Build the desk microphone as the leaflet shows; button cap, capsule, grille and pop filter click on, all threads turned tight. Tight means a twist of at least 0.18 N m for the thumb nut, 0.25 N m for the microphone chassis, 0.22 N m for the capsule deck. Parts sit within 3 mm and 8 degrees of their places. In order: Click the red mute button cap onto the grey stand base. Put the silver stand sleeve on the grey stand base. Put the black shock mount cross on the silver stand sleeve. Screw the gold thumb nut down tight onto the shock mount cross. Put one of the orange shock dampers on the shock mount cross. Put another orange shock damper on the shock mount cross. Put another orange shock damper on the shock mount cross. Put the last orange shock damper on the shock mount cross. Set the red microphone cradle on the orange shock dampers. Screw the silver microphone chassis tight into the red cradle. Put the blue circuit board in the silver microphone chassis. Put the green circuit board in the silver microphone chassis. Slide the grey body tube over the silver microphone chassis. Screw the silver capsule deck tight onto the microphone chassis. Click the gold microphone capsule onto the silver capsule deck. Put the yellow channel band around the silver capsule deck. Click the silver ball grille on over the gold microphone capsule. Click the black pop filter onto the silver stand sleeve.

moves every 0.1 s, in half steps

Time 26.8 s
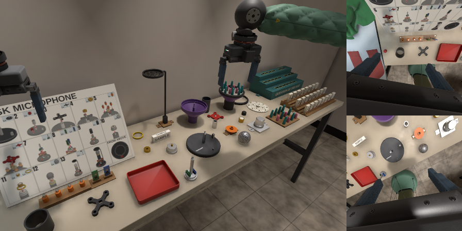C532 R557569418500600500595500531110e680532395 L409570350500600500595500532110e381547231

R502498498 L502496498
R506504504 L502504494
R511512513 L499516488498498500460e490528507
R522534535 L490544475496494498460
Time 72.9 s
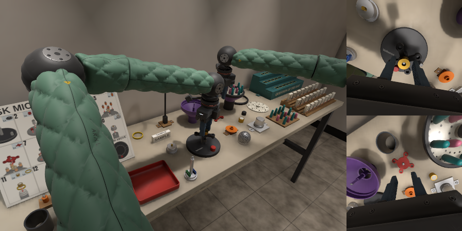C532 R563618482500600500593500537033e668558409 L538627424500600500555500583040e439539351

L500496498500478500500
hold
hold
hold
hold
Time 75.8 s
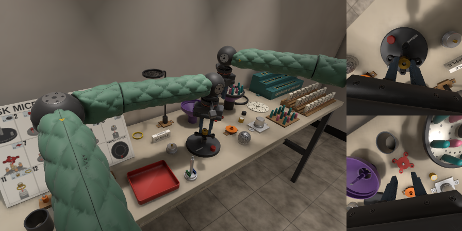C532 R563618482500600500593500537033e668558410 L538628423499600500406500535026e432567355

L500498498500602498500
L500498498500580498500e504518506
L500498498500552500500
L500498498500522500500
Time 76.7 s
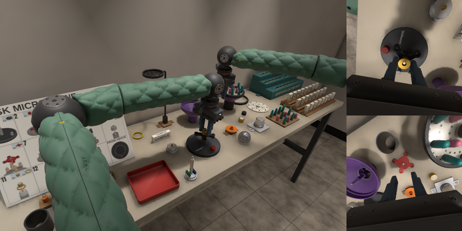C532 R563618482500600500593500537033e668558409 L538628423500600500436500577030e432569355

hold
L498496498500494500500
L498496498500476500500
L500496498500452500500
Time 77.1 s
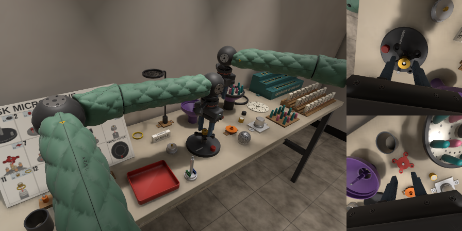C532 R563618482500600500593500537033e668558409 L538628424500600500430500572040e432569355

L500496496500422500500e508498506
L500496496502398500500
L498496498502388500500e508488504
L498498498500386500500
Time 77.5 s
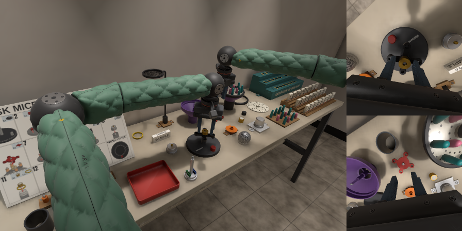C532 R563618482500600500593500537033e668558409 L538628424500600500401500512040e432566355

L500498498500386500500e510490505
L500498498500384500500
L498496498500386500500
L498498496500386500500e508492504
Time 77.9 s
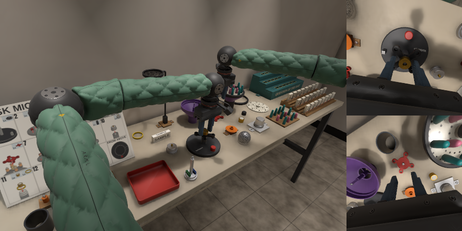C532 R563618482500600500593500537033e668558409 L538628424500600500424500435040e432563355

L498496496500384500500
L500496498500384500500e510486503
L500496498500386500500
L500496498500386500500e512486505
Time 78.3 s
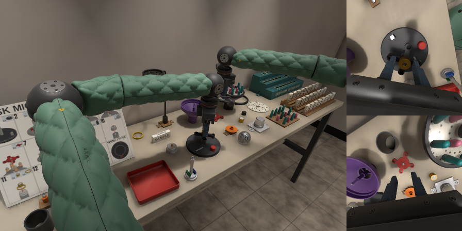C532 R563618482500600500593500537033e668558409 L538628424500600500489500401040e433559354

L500498498500386500500
L498496498500388500500e510486503
L498496496500386500500
L500496498500388500500e512482503
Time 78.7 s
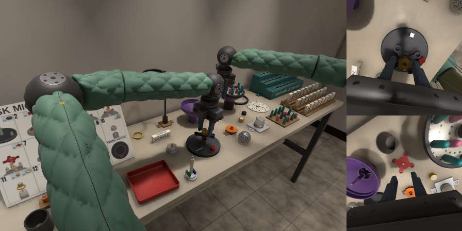C532 R563618482500600500593500537033e668558410 L538628424500600500575500433040e434553353

L500498498500388500500
L500496498500388500500e514480503
L500498496500388500500
L500496498500384500500e516478503
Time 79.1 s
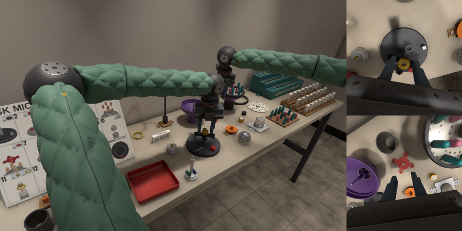C532 R563618482500600500593500537033e668557410 L538628424500600500600500509040e436547353

L498498498500384500500
L498494498500390500500e516478501
L498496496500408500500
L498496498502434500460
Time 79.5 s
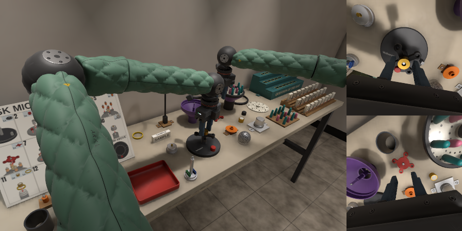C532 R563618482500600500593500537033e668558409 L538628424500600500564500577040e439540351

L500498498500464500500
L500498498500488500500
hold
L500498498500504500500
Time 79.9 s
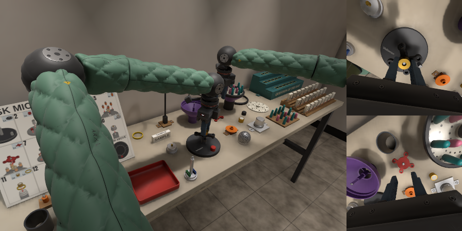C532 R563618482500600500593500537033e668558410 L538628423500600500551500586027e439540351

L500498498500524500500
L500498498502550500500e501522510
L500498498500580500500
L500498498500602500500e493542512
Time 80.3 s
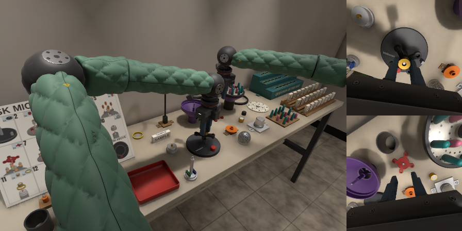C532 R563618482500600500593500537033e668558410 L538628423500600500576500564027e438542352

L500498498500614498500
L500498498500614498500e493544512
L500498498500614498500
L500498498500616498500e497542512
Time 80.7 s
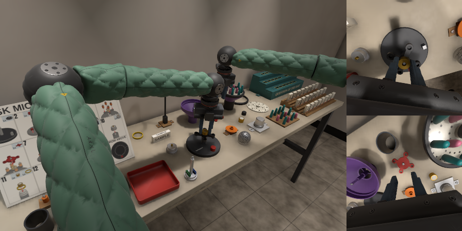C532 R563618482500600500593500537033e668557409 L538628424500600500600500497027e436549353

L500498498500614498500
L500498498500616498500e497540510
L500498498500614498500
L500498498500616498500e499538510
